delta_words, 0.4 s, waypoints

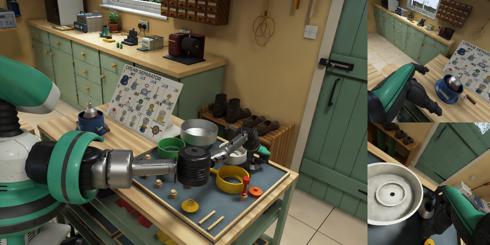R 325 726 1051, 0 100 1, 75 0 66, 38, tips 15 11 113, 15 84 115, 6 43 74, -10 40 66, -21 39 60. L -609 567 1258, 81 57 11, 14 -1 -99, 96, tips 15 12 123, 23 -106 124, 6 -106 125, -10 -40 66, -21 -39 60. Base. Camera 738, 2 45 89, 100 -5 0

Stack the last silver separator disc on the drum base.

R right 1 down 7 tipaway 0 close 9t501505494i501493493m500500500r500500500l500500500 L right 2 down 1 away 1 tipaway 0t500500500i499500500m500500500r500500500l501500501 B500500500
